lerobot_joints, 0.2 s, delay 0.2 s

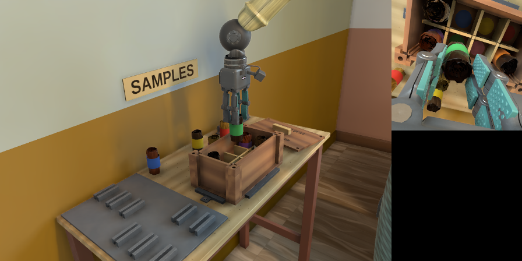R joints 156 14 18 116 -27 -47 29, 638 -154 178, 0 0 -100, -4 100 0, 38. Torso joints 504. Camera 125 539 507, 65 -65 -40, -73 -68 -6
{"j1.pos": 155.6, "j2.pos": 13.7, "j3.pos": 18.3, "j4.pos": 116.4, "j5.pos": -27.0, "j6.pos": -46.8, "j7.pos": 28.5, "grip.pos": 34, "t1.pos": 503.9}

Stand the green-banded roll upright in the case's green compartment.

{"j1.pos": 151.9, "j2.pos": 12.7, "j3.pos": 17.1, "j4.pos": 117.7, "j5.pos": -28.4, "j6.pos": -41.4, "j7.pos": 29.6, "grip.pos": 31, "t1.pos": 504.2}
